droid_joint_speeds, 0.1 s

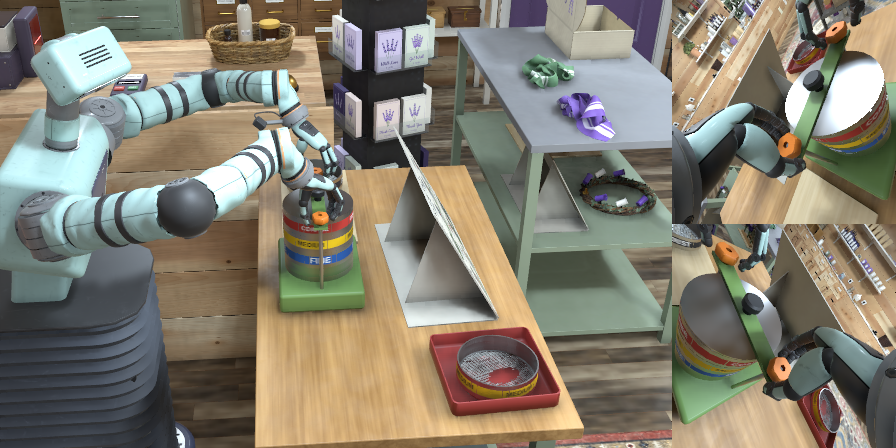R joints 115 59 -88 103 101 -66 66, 553 -68 1003, -1 -1 -100, 89 46 -1, 39, tips 12 14 105, 18 65 105, 3 66 105. L joints 86 60 -49 104 101 -90 59, 555 129 1004, 0 1 -100, -87 50 1, 40, tips 13 -13 104, 18 -65 105, 3 -66 105. Torso joints 169. Base. Camera 487 -1530 1847, 6 86 -51, 100 -7 -1

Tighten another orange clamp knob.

[-0.57, -0.06, 0.66, -0.60, 1.41, -0.06, -3.01, 0.51, 0.000, 0.000, 0.000, 0.000, 0.000, 0.000, 0.000, 0.000, 0.000, 0.69, -0.14, -0.80, 0.12, -0.04, -1.06, 2.74, 0.50, 0.000, 0.000, 0.000, 0.000, 0.000, 0.000, 0.000, 0.000, 0.000, 0.000, 0.000, 0.000, 0.00]
